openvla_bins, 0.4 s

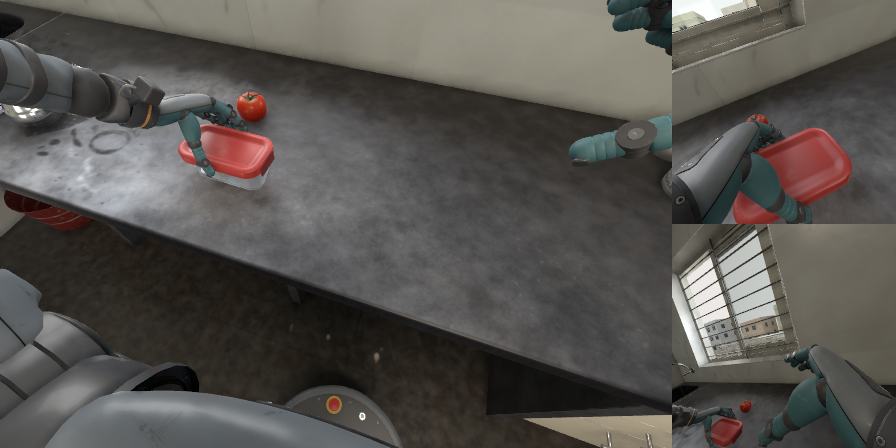R 176 -99 192, -75 -19 64, 33 -94 12, 96, tips 15 -12 123, 21 106 124, 4 106 125, -13 107 122, -28 104 102. L -207 -146 575, 37 56 74, -36 82 -44, 96, tips 18 15 121, 21 -98 125, 4 -97 125, -12 -96 121, -26 -99 105. Camera 463, 0 -55 -84

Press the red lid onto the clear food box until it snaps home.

127 128 127 128 128 128 255 128 128 128 128 128 128 128 128 128 128 128 128 128 128 128 127 122 118 128 128 128 255 127 139 122 128 113 122 128 111 123 128 111 122 127 117 120
